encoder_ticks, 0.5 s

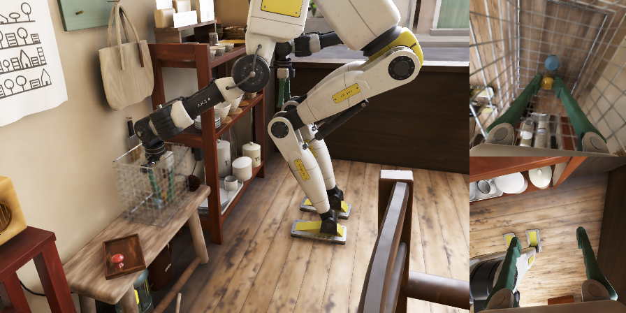R joints 2 10 -16 123 17 -86 2, 249 -259 465, 0 0 -100, 0 -100 0, 124. L joints 45 15 24 58 -42 -67 -76, 474 489 337, 0 -9 -100, 100 2 -1, 24. Torso joints 252. Camera -148 1371 951, 34 -84 -42, -93 -36 -4
2067,2163,1870,3451,2239,1075,2068,124,2564,2215,2320,2702,1575,1280,1186,24,252

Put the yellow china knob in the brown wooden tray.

2066,2163,1870,3451,2239,1075,2068,124,2551,2194,2369,2786,1505,1210,1218,12,252
